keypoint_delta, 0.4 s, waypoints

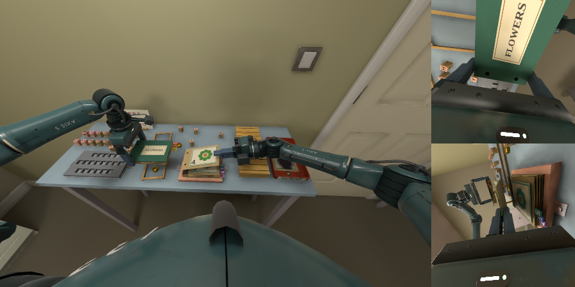R 6 426 355, -98 22 3, 22 98 -2, 4. L -300 418 364, 0 100 -1, -2 -1 -100, 107. Base. Head 3 46. Camera 1371, 0 72 70, 100 0 0

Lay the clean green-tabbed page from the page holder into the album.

R499500501501507498499499498 L500500500501499513501499486 E499500
